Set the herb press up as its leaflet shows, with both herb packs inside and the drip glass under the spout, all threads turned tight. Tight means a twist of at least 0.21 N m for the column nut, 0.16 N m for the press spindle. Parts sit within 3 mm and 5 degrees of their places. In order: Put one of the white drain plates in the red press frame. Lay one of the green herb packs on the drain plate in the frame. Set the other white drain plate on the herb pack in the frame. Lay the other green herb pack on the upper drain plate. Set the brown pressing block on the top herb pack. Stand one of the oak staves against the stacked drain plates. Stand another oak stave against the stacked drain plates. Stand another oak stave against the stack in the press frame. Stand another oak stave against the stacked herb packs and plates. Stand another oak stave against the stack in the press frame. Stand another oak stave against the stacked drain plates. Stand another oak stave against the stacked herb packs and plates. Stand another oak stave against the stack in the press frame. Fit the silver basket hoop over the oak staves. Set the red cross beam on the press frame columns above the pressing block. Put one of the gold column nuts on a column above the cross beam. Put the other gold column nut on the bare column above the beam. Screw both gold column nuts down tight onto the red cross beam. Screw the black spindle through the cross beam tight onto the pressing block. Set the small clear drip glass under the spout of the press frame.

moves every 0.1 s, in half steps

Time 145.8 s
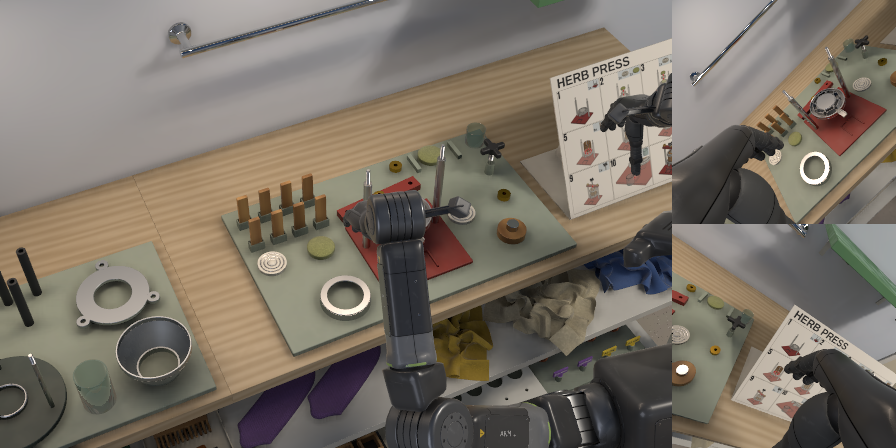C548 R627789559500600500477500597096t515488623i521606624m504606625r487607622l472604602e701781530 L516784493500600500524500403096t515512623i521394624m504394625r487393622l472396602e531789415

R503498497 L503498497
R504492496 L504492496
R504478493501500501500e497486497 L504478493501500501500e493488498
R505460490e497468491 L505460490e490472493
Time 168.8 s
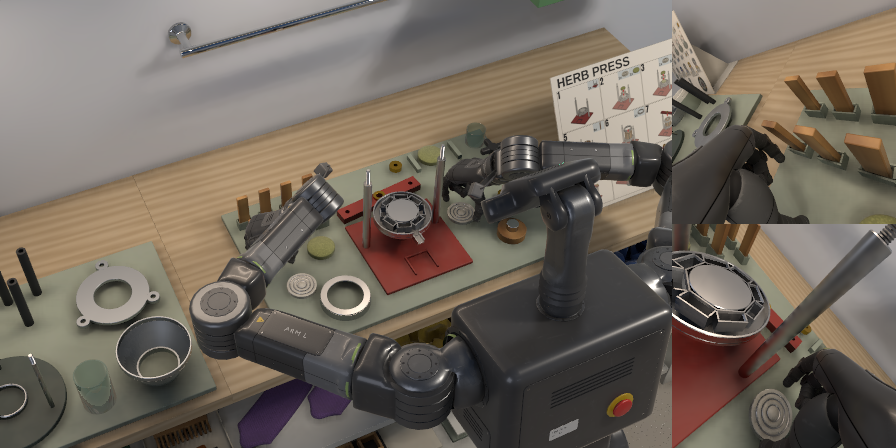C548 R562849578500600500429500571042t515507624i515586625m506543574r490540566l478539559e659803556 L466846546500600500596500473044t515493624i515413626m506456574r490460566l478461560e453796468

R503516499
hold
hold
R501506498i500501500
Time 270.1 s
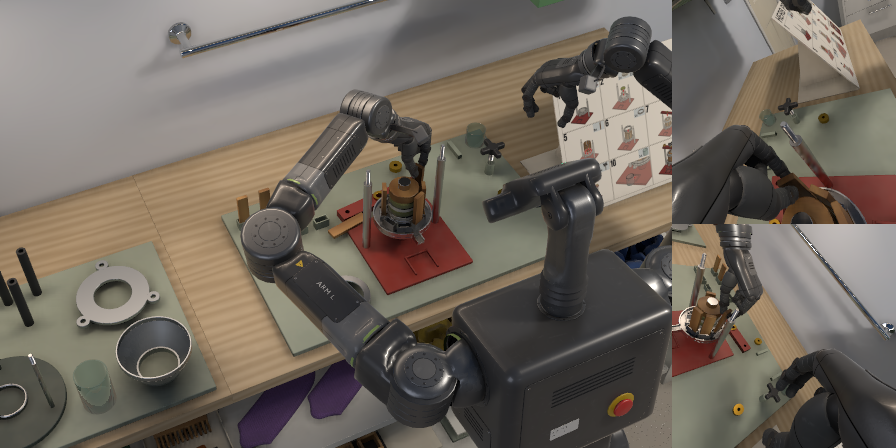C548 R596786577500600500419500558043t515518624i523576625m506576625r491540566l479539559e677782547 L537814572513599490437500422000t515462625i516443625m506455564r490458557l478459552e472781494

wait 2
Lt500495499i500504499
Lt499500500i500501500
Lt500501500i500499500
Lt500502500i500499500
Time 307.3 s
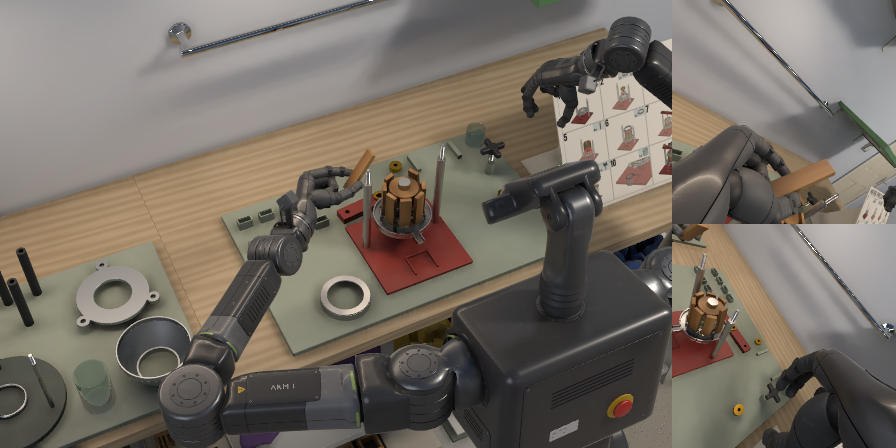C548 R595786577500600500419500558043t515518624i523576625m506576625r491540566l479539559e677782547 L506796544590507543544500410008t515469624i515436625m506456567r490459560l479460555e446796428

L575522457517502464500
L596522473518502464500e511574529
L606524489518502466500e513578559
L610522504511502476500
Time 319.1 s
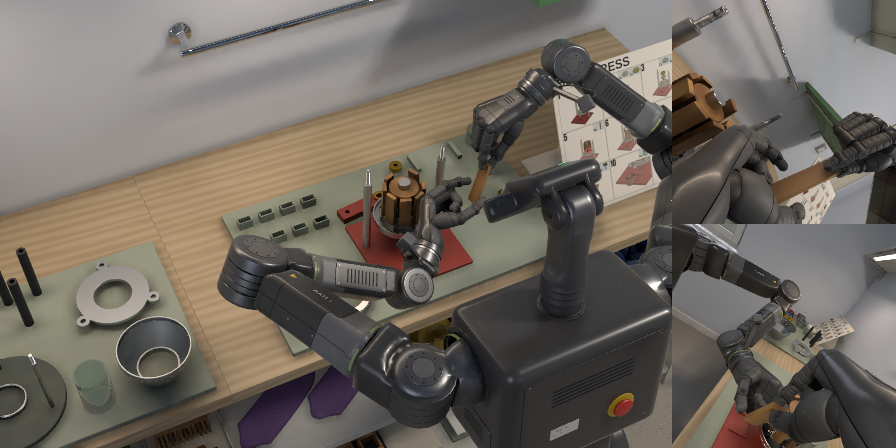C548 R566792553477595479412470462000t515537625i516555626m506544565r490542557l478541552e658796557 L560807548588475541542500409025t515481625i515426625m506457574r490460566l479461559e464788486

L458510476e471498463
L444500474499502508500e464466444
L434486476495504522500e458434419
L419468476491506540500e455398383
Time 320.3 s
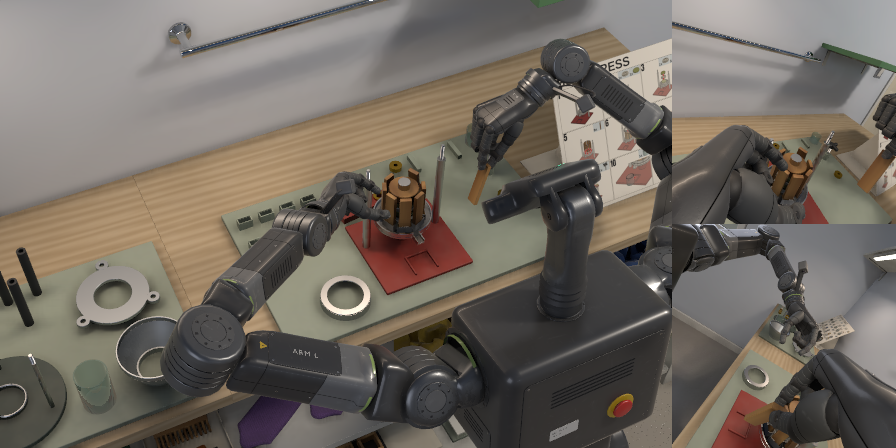C548 R565792552477595479412470462000t515537625i516555626m506544565r490542557l478541552e658796558 L514797533574563525525509404025t515481625i515426625m506457574r490460566l479461559e453758427

L420464477481510570500e497510488
L420466477482510569500e498504504
L420466477482510569500e499500513
L415464474482510569500e499498517
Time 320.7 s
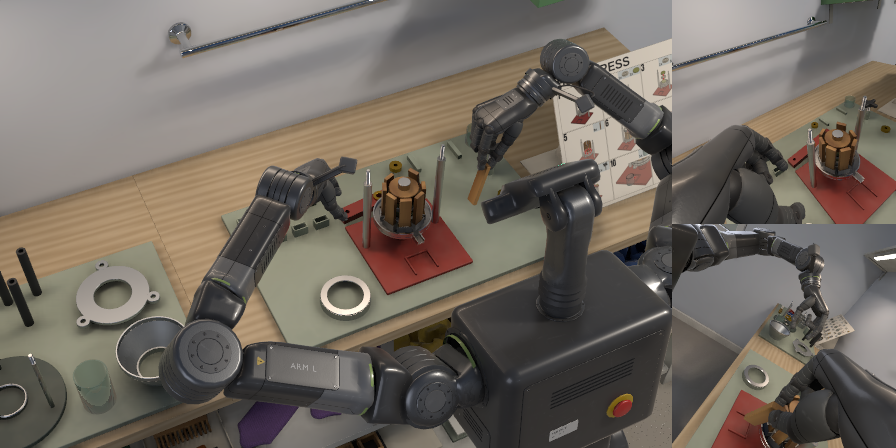C548 R565792553477595479412470462000t516537625i516555626m506544565r490542557l478541552e658796558 L499792529544589513517507402025t515481625i515426625m506457574r490460566l479461559e453760425

L412464471481510566500e497502521
L421468475484508554500e496504518
L438476481489506539500e497504512
L463486490494506523500
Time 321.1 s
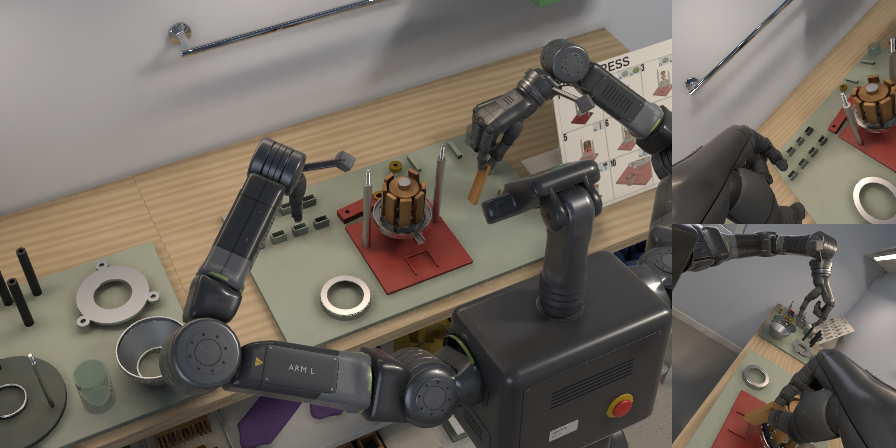C548 R565792552477595479412470462000t516537625i516555626m506544565r490542557l478541552e658796558 L479786523505600501510501400025t515481625i515426625m506457574r490460566l479461559e452761428

hold
hold
hold
hold
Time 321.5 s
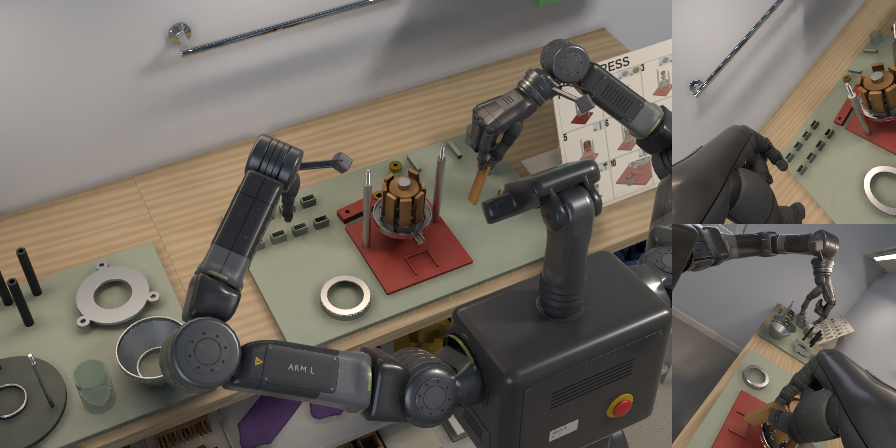C548 R565792552477595479412470462000t516537625i516555626m506544565r490542557l478541552e658796558 L477786522500600500508500400025t515481625i515426625m506457574r490460566l479461559e452761428

hold
L503500499
L504500500
hold
hold
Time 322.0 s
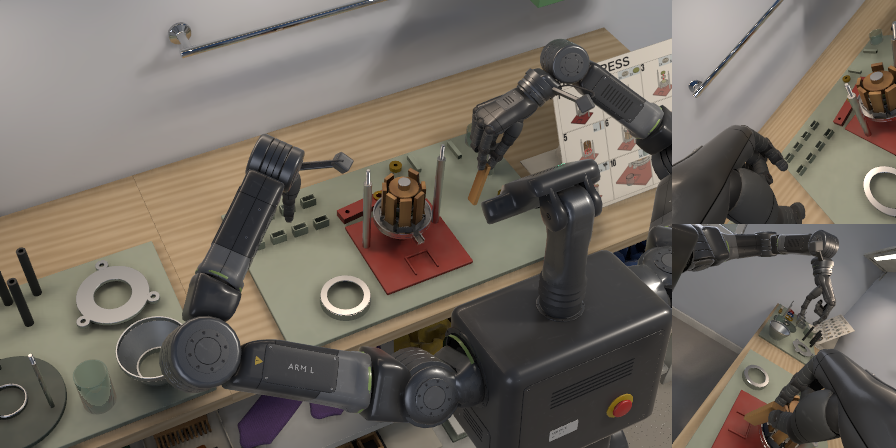C548 R565792552477595479412470462000t516537625i516555626m506544565r490542557l478541552e658796558 L477786523500600500508500400025t515481625i515426625m506457574r490460566l479461559e452761428

Rt501510497
hold
Li500499500
Lt499505501i500493502m499500507
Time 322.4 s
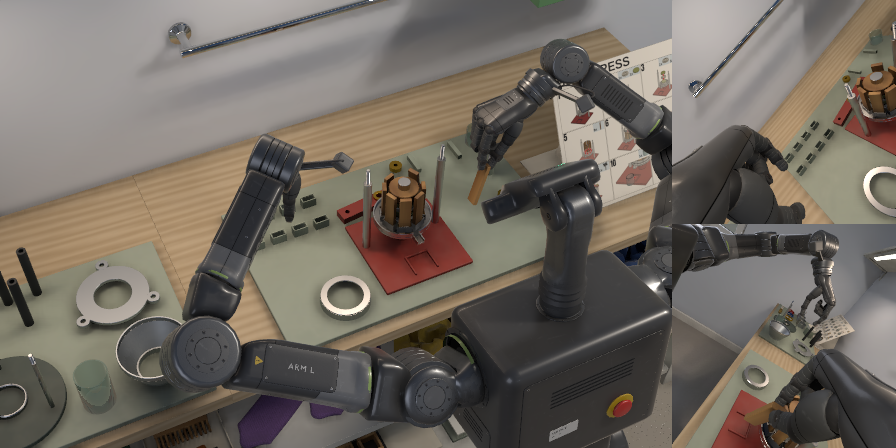C548 R565792552477595479412470462000t516537625i516555626m506544565r490542557l478541552e658796558 L477786523500600500508500400025t515481625i515426625m506457574r490460566l479461559e452761428

Lt499515501i503484502m499494526
Lt500525500i503476500m498470545
Lt500526497i506480498m502448541
Li503487497m502449524
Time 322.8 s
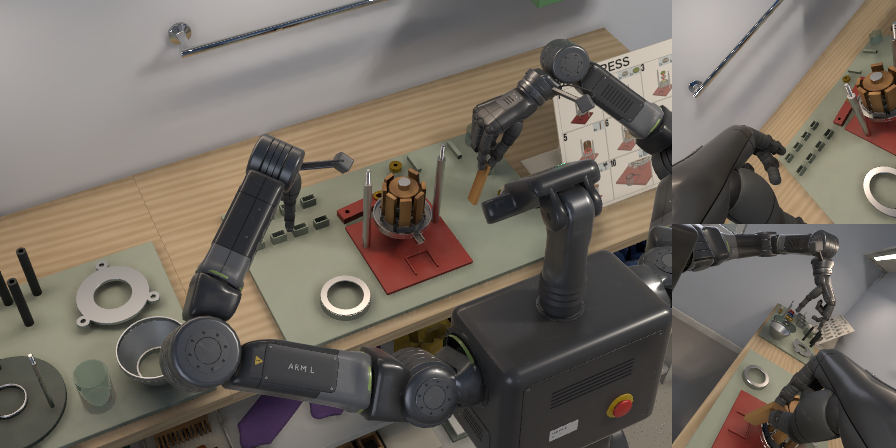C548 R565792552477595479412470462000t516537625i516555626m506544565r490542557l478541552e658796558 L477786523500600500508500400062t515500626i520403627m506442612r490460566l479461559e452761428

Lt500508498m500464506
Lm500483500
hold
hold
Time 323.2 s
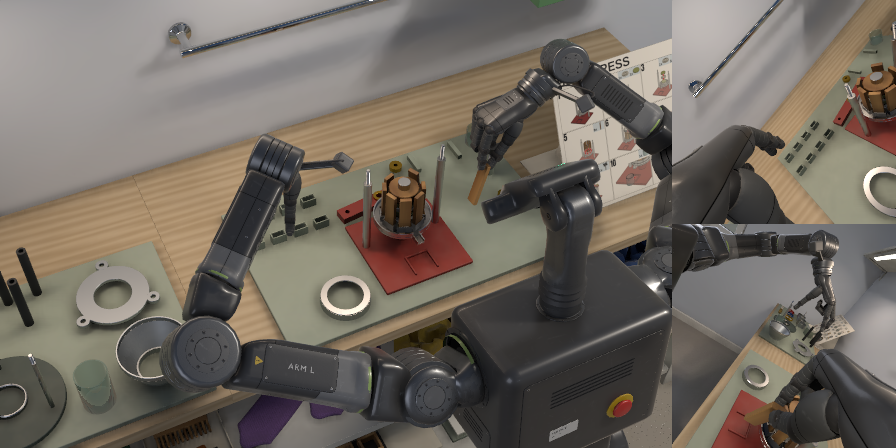C548 R565792552477595479412470462000t516537625i516555626m506544565r490542557l478541552e658796558 L477786523500600500508500400096t515512623i523394624m506395625r490460566l479461559e452761428

R501492498 L512520499500502500500m500499500
R501482498 L523548497500506500500
R501470498 L538584498500512500500
R500462500500502500500 L547606497503518499500e490532498
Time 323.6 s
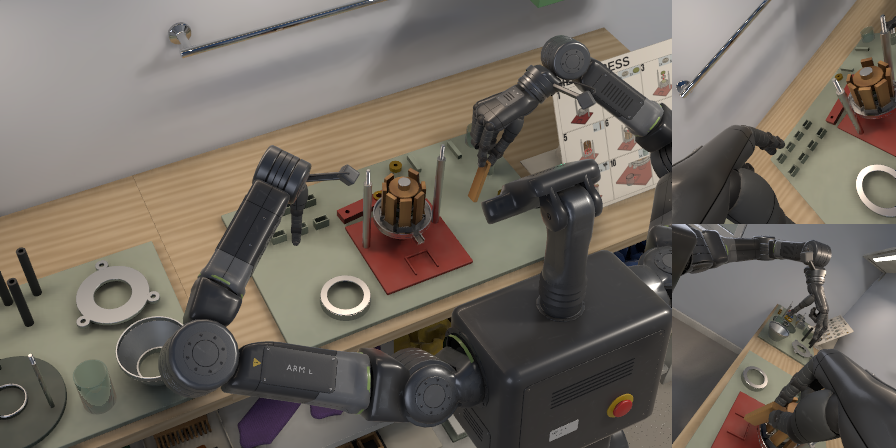C548 R565789552477595479412470462000t516537625i516555626m506544565r490542557l478541552e657795558 L481794523500600500504500400096t515512623i523394624m506394625r490460566l479461559e451764428

R483464508500518496500 L554620498503524499500e490532502
R465472519497538492500 L555622499503526499500e489534510
R451482526497556488500 L555624499502526501500e489530519
R447492529496566485500 L556624497503524499500e492526527
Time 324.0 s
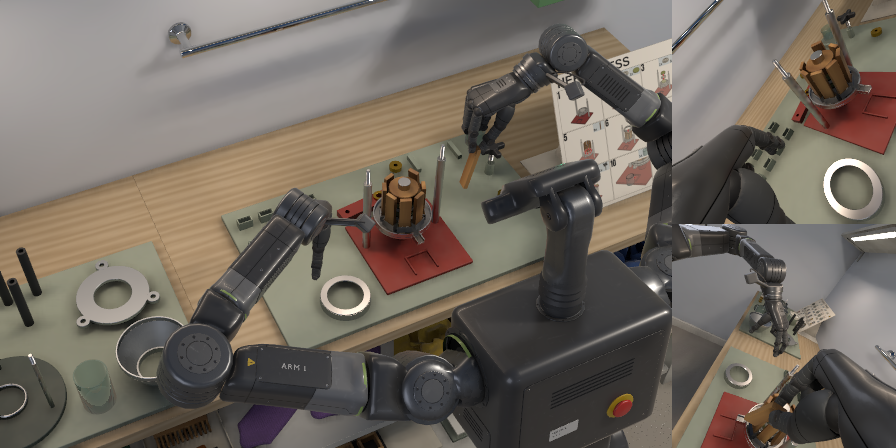C548 R559784556478596482405475482000t516537625i516555626m506544565r490542557l478541552e654789559 L491819523500600501488501401096t515512623i523394624m506394625r490460566l479461559e449770430

R447498529496568485500 L552618497503522499500
R448498527498570486500 L547608497503518499500
R452500524498570486500 L534586498500514500500
R452500524498570486500 L521560498500508500500
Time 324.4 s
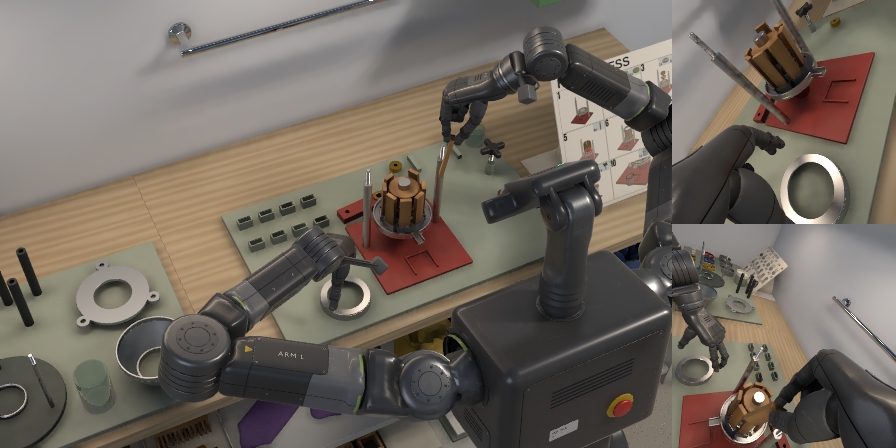C548 R551784561481597488404484522000t516537625i516555626m506544565r490542557l478541552e649780560 L500838523500600501476501403096t515512623i523394624m506394625r490460566l479461559e448775437

R453502525496570485500e450440499 L509530500
R456504524496572485500e440438497
R456506524498572486500
R456512524499570484500
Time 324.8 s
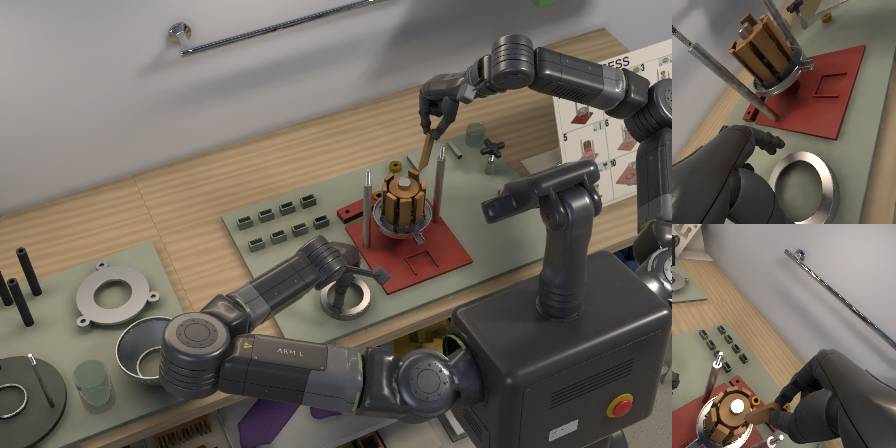C548 R541785567487599493427495568000t516537625i516555626m506544565r490542557l478541552e638769559 L501844523500600501474501403096t515512623i523394624m506394625r490460566l479461559e447776439

R455518526497568483500
R456526524497570483500
R460538521496570485500
R468548518498568486500
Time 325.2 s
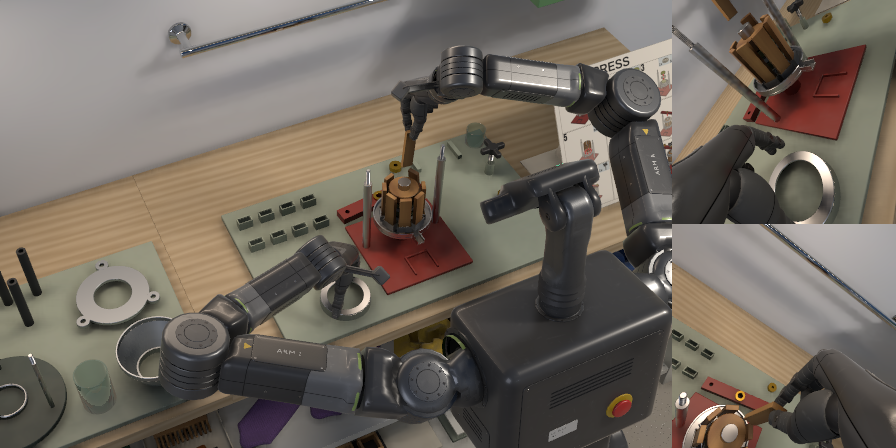C548 R532790572495600494465504594000t516537625i516555626m506544565r490542557l478541552e620762557 L501844523500600501474501403096t515512623i523394624m506394625r490460566l479461559e447776439

R479552512497556488500
R490548507500542491500e448504489
R499530502501522494500
R503512499
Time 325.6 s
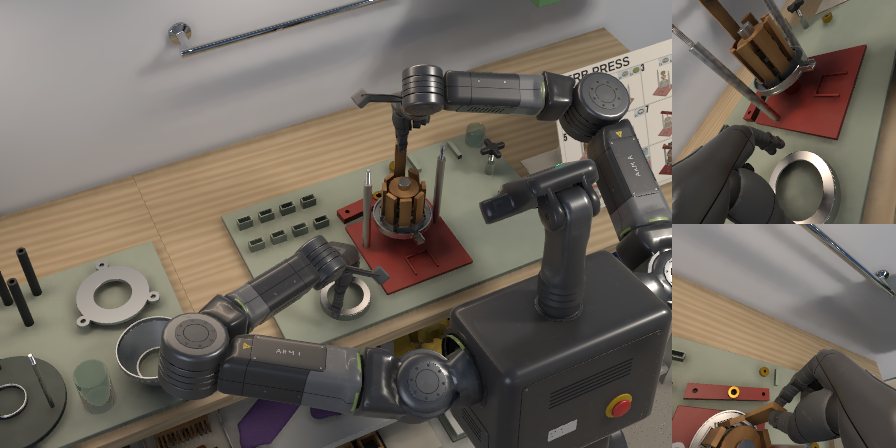C548 R529800574500600494495506600000t516537625i516555626m506544565r490542557l478541552e609763555 L501844523500600501474501403096t515512623i523394624m506394625r490460566l479461559e447776439

R503500499500502500500
R503498499
R503498499500500500500
hold
hold
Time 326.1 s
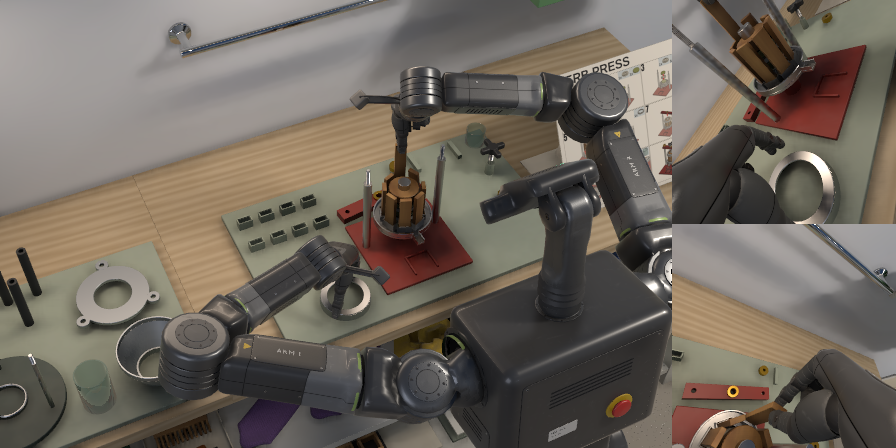C548 R529800574501600494496506600000t516537625i516555626m506544565r490542557l478541552e608763555 L501844523500600501474501403096t515512623i523394624m506394625r490460566l479461559e447776439

R509500500500502500500
R513506501499504502500
R511520501
R506534501
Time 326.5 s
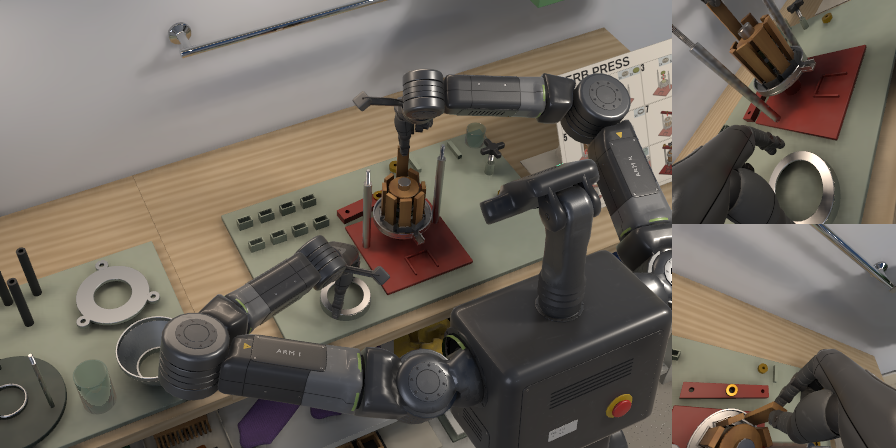C548 R530803574500600493498507600000t516537625i516555626m506544565r490542557l478541552e610764556 L501844523500600501474501403096t515512623i523394624m506394625r490460566l479461559e447776439

R503542499
R503542499
R501534498
R503522499
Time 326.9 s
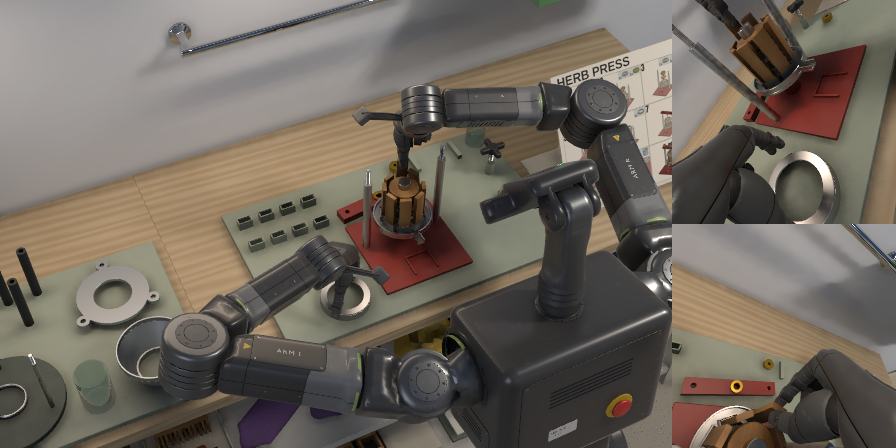C548 R530810574500600493498507600000t516537625i516555626m506544565r490542557l478541552e610768557 L501844523500600501474501403096t515512623i523394624m506394625r490460566l479461559e447776439

hold
hold
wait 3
R504498500
hold
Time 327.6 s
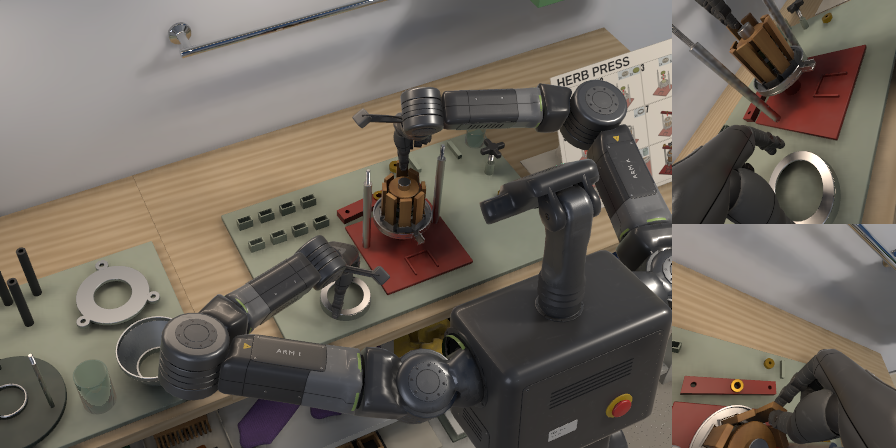C548 R530811574500600493498507600000t516537625i516555626m506544565r490542557l478541552e610769557 L501844523500600501474501403096t515512623i523394624m506394625r490460566l479461559e447776439

R504498500
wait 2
R503498497
R502500496
R502504496
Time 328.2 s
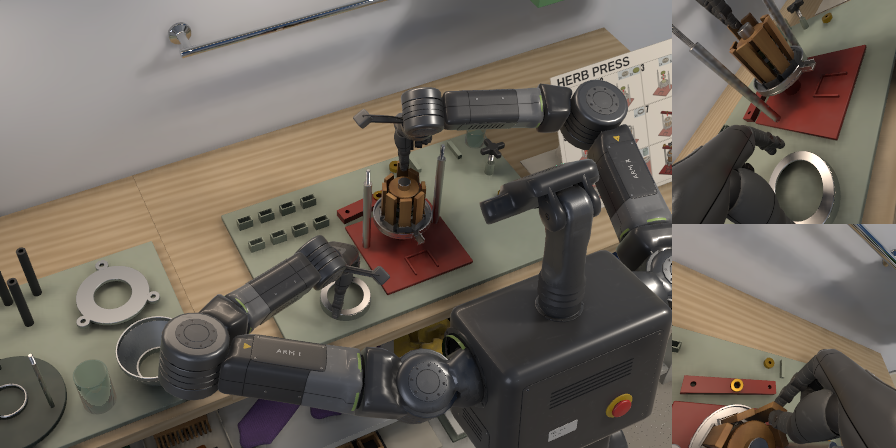C548 R530811574500600493498507600000t516537625i516555626m506544565r490542557l478541552e610769558 L501844523500600501474501403096t515512623i523394624m506394625r490460566l479461559e447776439

R502506496
R503508497
R503506499t500510496i501490497
R503506499
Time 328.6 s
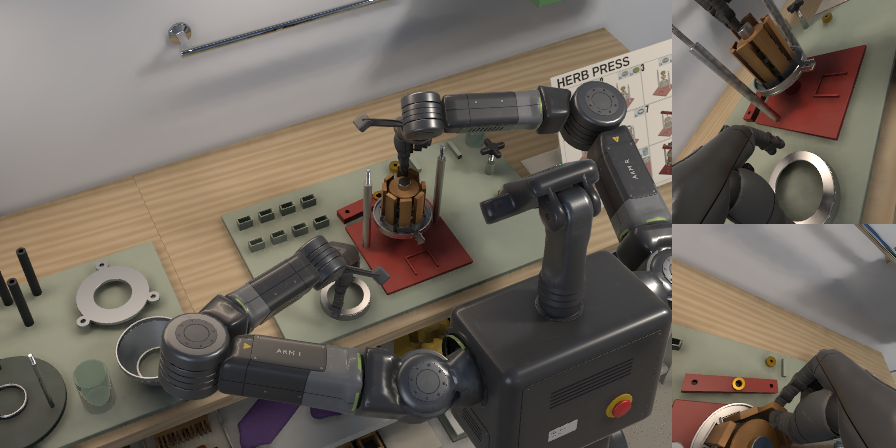C548 R530813574500600493498507600000t515538625i516556627m506544565r490542557l478541552e610770558 L501844523500600501474501403096t515512623i523394624m506394625r490460566l479461559e447776439

R503506499
hold
hold
hold
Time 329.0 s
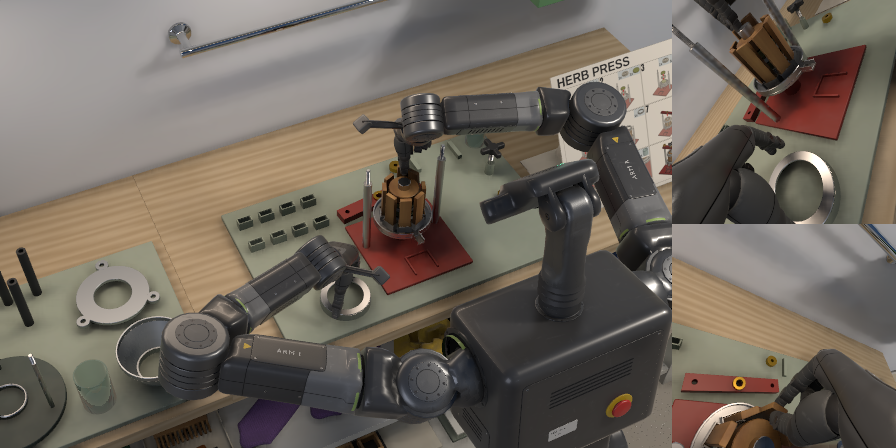C548 R530814574500600493498507600000t515537625i516555627m506544565r490542557l478541552e610771558 L501844523500600501474501403096t515512623i523394624m506394625r490460566l479461559e447776439

Rt501508498i501492498 L503514499t500498501i500503501m500503500
Rt500503499i500497499 L503528499t500496501i500505501m500505500
R502498501t500499500i500501500 L503528499t500495501m500505500
Rt500499500i500502500 L503514499t500493501i501505500m500505500e497518501
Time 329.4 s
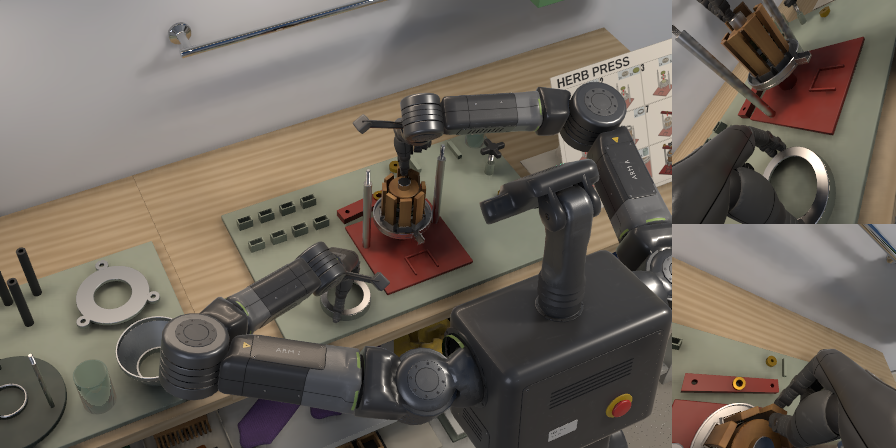C548 R530814574500600493498507600000t514534625i516554626m506544565r490542557l478541552e610771558 L501849523501600501474501403095t515508624i523399625m506399625r490460566l479461559e447778440

Rt500500499i499504500 L503504499i501505500m500505500e498514499
R503496499t500499499i499505500 Lt500500501i500501500m500505500
Rt501496499i499510499m500500502r500499501l500500501 L503500499t501492503i500505501
R503492499t501493499i498517499m500499505r500500502 Lt501473504i499514502m500513500r500499498l500500498
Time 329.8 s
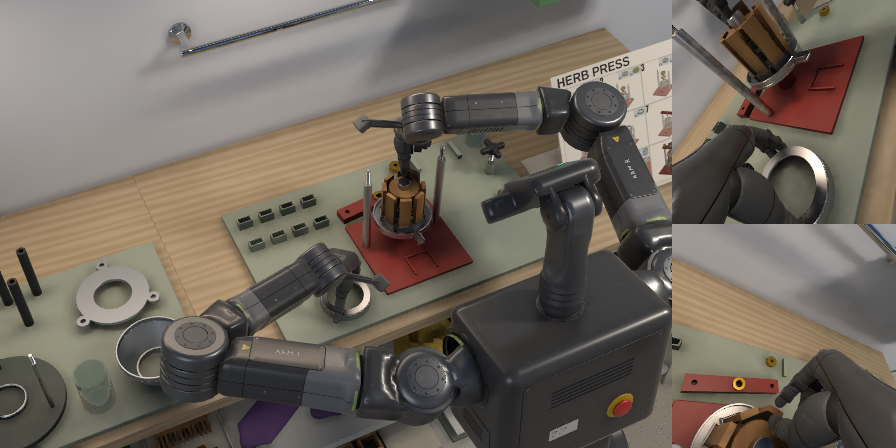C548 R530814574500600493498507600005t515532624i516559627m506544566r490542558l478541553e610770558 L501849523500600501474501403092t515508624i524401625m506401625r490460566l479461559e447780440

R504468500500496500500t500495500i499510498m500500503r501497504l501497503 Lt502454501i498524502m500521499r500500497
R509440500500488500500t500499500i500503499m500500502r500499506l501498505 Lt502448498i498527501m500525498r500500497l501500497
R529408500502474501500i500496500m500500502e541456497 L503500499t502449497i498527501m500525498r500500497l501499497
R555392499504460502500t500502500r500501503 Lr500500497
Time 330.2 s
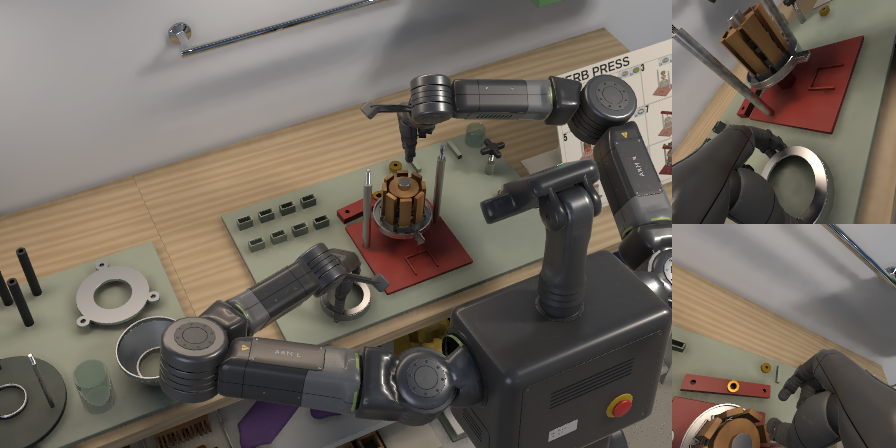C548 R533801574501600494486506599010t515529624i515565625m507544569r490541564l479539558e613766557 L501849523501600501474501403088t515505625i524402625m506402625r490460562l479460556e447780440

R590400499505450502500m500500502r500500502l500500502 Lr500500497l501499498
R616426500504444502500i500499500m500500502 Li498528501r500500497l500500498
R633456501504442502500m500500502
R639474499504444502500m500500502r500500501e658530486 Lm500525498r500499497l500500498
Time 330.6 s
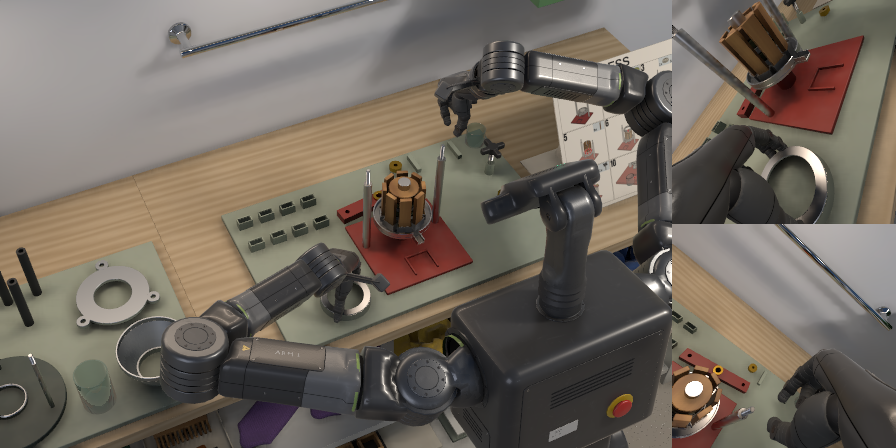C548 R552789574501600497455503589009t515530624i515564626m507543571r490540565l479539559e638764558 L501849523500600501474501403088t515505625i524402625m506402625r490460559l479460553e447780440

R637488499504448502500m500500502
R626496498504456502500m500500502
R590508499502472501500 Lt502450497r500499499l500499499
R553516500500484500500
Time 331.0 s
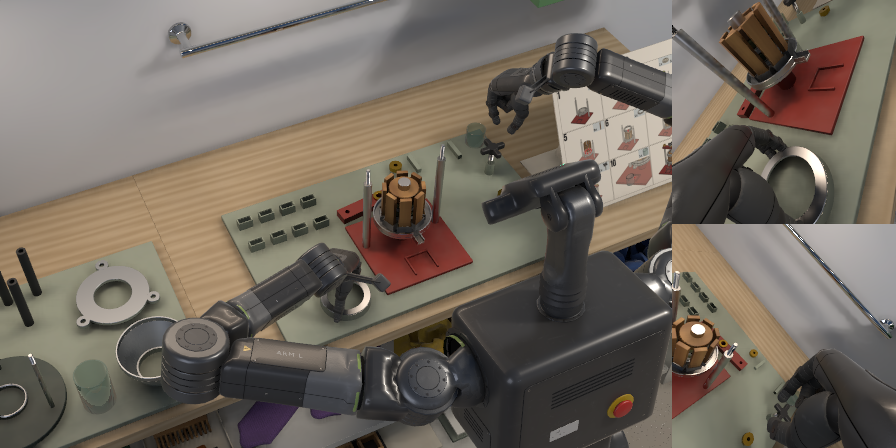C548 R577789575500600500431499572009t515530624i515564626m507543574r490540566l479539559e665772552 L501849523500600501474501403088t514505625i524402625m506403625r490459557l478459552e447780439

R521514498
R507506499 Li497527501r499499499l500499499
hold
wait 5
Rt500499500i500502500m499500501
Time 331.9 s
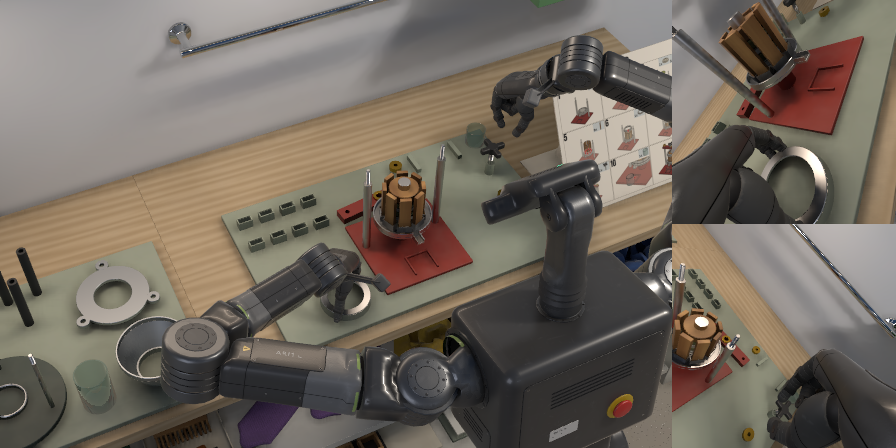C548 R578790575500600500429500571009t515530624i515564626m507543574r490540566l479539559e667774551 L501849523500600501474501403088t514505625i524402625m505403625r489458556l478458551e447780440

Rt500490502i500512502m499501512
Rt500476502i503526502m498513533
Rt500465500i507535500m498542547
Rt500468497i506528497m499554538
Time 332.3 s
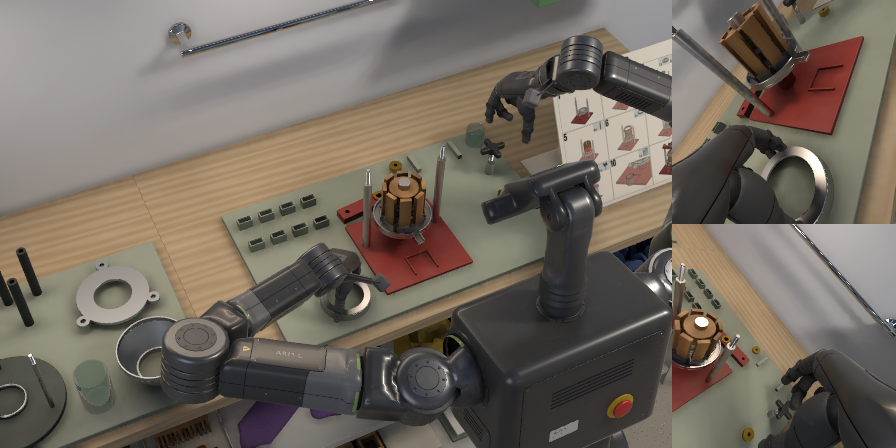C548 R578790575500600500429500571065t515501626i520595627m504568618r490540566l479539559e667774551 L501849523500600501474501403088t514505625i524402625m505403625r489458556l478458551e447780440

Ri506516496m502548516
Rm502527502
hold
hold
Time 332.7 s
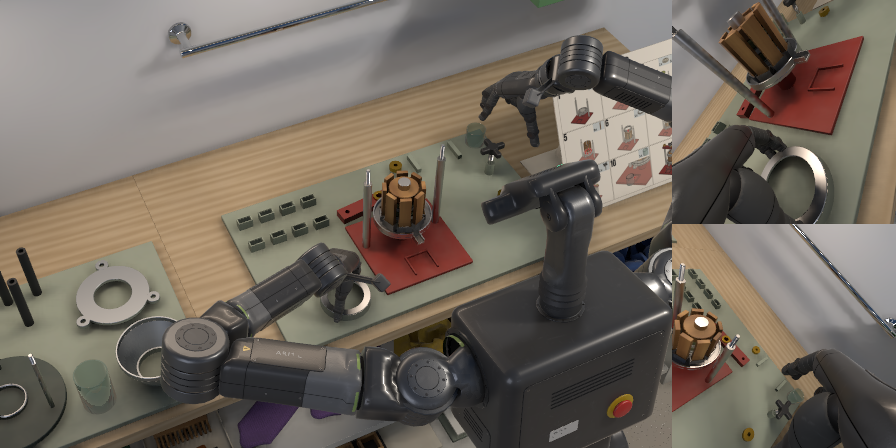C548 R578790575500600500429500571096t515488623i523601626m506606626r490540566l479539559e667774551 L501849523500600501474501403088t514505625i524402625m505403625r489458556l478458551e447780440

Rt500505502i500497500m500493500 L501494498
Rt500511502i500492500m500488500 L501484498
R501498498t500511501i500492499m500489500 L500468500
Rt500511500m500489499 L503452499t502451498m501525498r500499500
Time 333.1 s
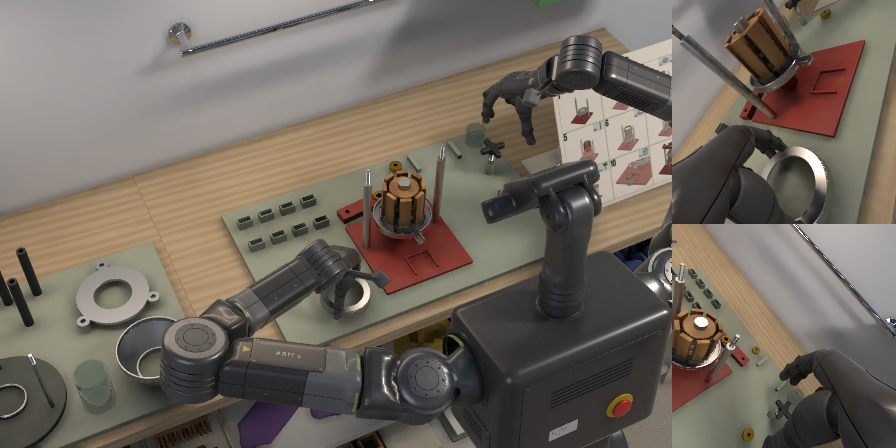C548 R578790575500600500429500571083t515496625i523593626m506595626r490540566l479539559e667774551 L501847523500600501474501403088t514505625i524402625m505402625r489458556l478458551e447780439

Ri500494499m500488500 L508424501e504468491
Ri500489500m500488500 L515400505e509454500
Rt500503498i500488500m500488500 L527384512e513446515
Rt500508500i500489500m500495500 L542388519e518440532
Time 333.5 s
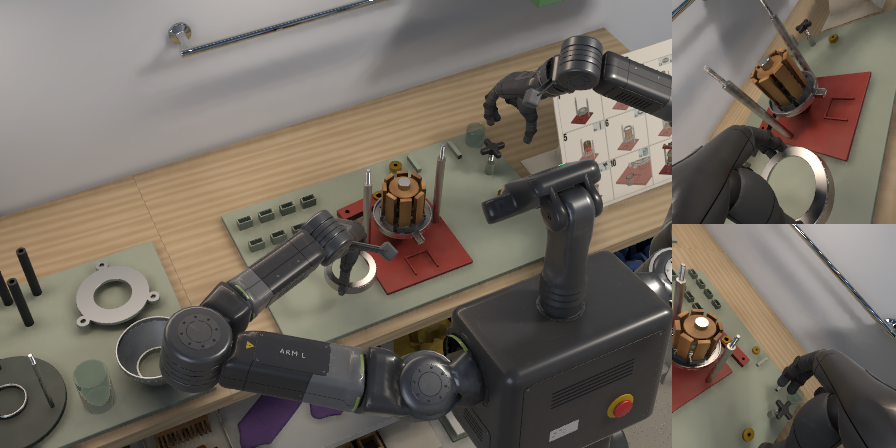C548 R578790574500600500429500571059t515505624i523580625m506579625r490540566l479539559e668774551 L505827524500600502474502403088t514505625i524403626m506403625r490457556l478458551e448772439

Rt500512500i500495500m500495500 L564398529e525432555
Rt500502500i501500500m500499500 L580414536e538426577
Rt501510499i500494499m500492498r500500499l500501499 L596434546e547430594
Rt500501500i500499500m501499500r500499500l500500501 L601450553e557436601
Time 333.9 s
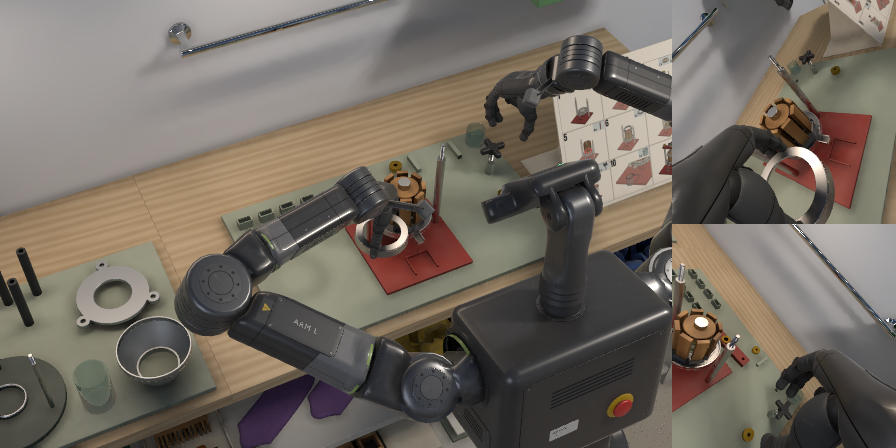C548 R578790575500600500429500571044t515515624i524575625m506574624r490540566l479539559e667774551 L521812532500600501474501403088t514505625i524403626m506403625r490457556l478458551e455758452

R501500498t500505500i500499500r500500501l500500501 L595462565e563448603
Rt500511499i500496500m500497500r500500499l501500500 L579464578e564460595
Rt500502500i500501500m500501500r500501500l501500500 L544466591501500498500e553482581
L513474596e542498567
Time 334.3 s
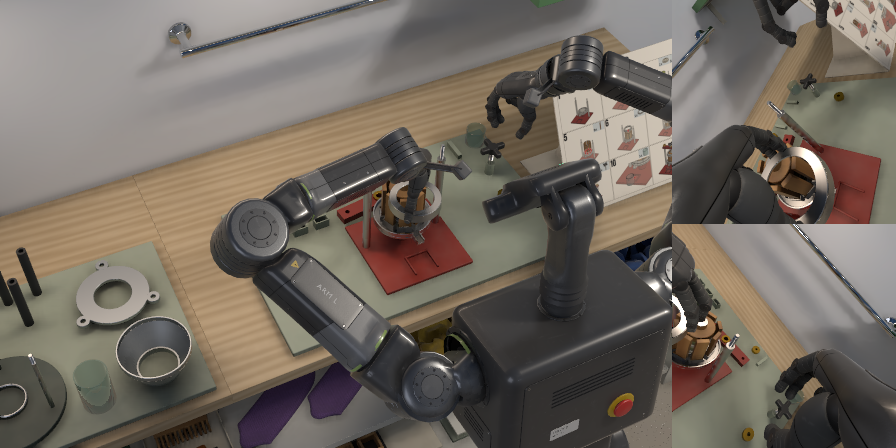C548 R578790575500600500429500571038t515521624i524574625m506574625r490540566l479539559e667774551 L534806548500600500474500403088t514505625i524403626m506403625r490457556l478458551e467750471

Ri500503500r500500501 L486490594e527516556
L475506583e519522546
L479524556
L487534529
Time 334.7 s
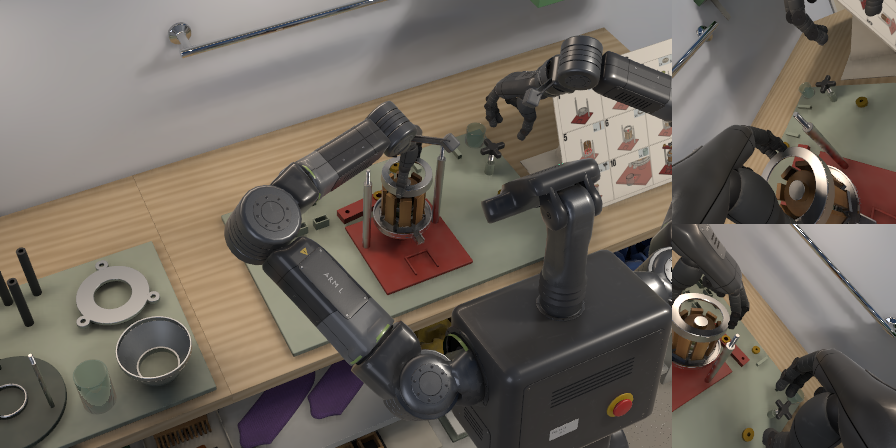C548 R578791575500600500429500571043t515518624i524576625m506576625r490540566l479539560e667774551 L531808563501600500474500403088t514505625i524403626m506403625r490457556l478458551e471754480

L495524506
L496510498
L497498497500500500500
hold
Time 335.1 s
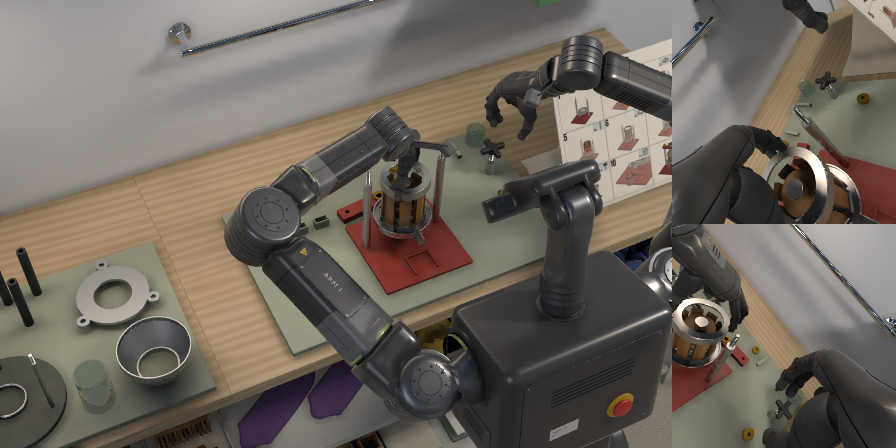C548 R578790575500600500429500571043t515518624i524576625m506576625r490540566l479539560e668774551 L530811564501600501474501403088t514505625i524403626m506403625r490457556l478458551e471755481

hold
hold
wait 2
R498496495 L498496495t503452498i496527500m501525498
L496496494
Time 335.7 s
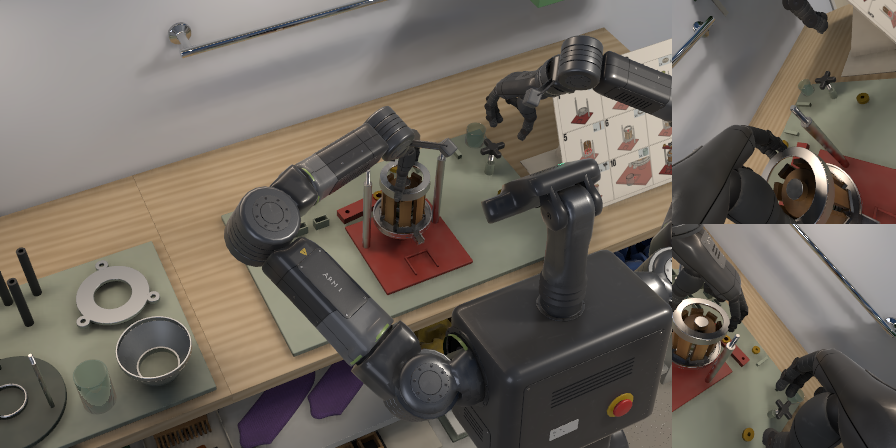C548 R578790575500600500429500571043t515518624i524576625m506576625r490540566l479539560e668774551 L530811564501600500474501403088t514506625i523403625m506403626r490457556l478458551e470755481

hold
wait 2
R499498497
L501502498502500501500
L501506498504500502500
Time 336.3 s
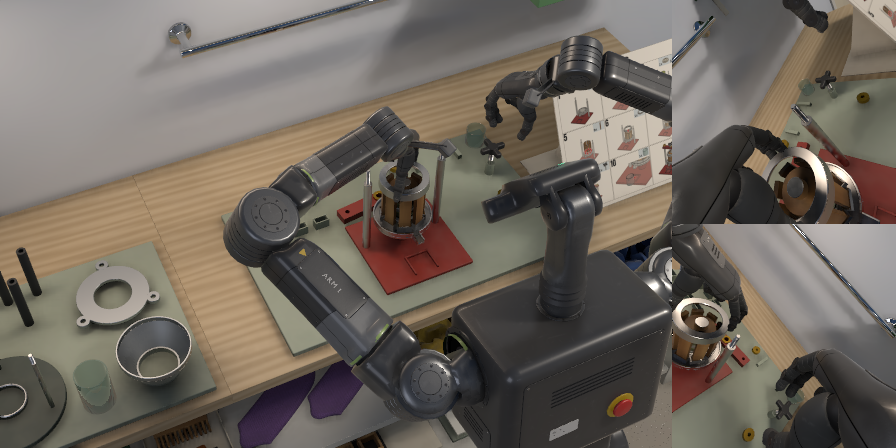C548 R578790575500600500429500571043t515518624i524576625m506576625r490540566l479539560e667774551 L530811564501600501474501403088t515506625i523403625m506403626r490457556l478458551e470755481

L501510498
L499510497
L499510497
L499510497
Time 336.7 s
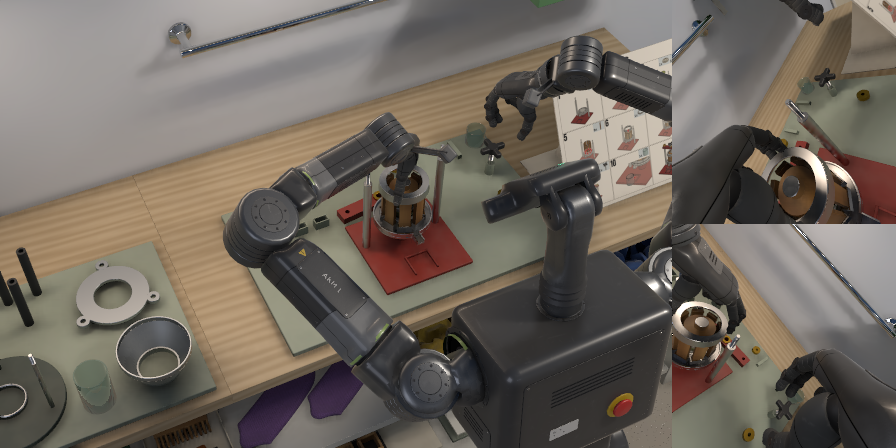C548 R578790575500600500429500571043t515518624i524576625m506576625r490540566l479539560e667774551 L530813564500600502474502404088t515506625i523403625m506403626r490457556l478458551e470756481

L499508497
L499508497
L499508497
hold
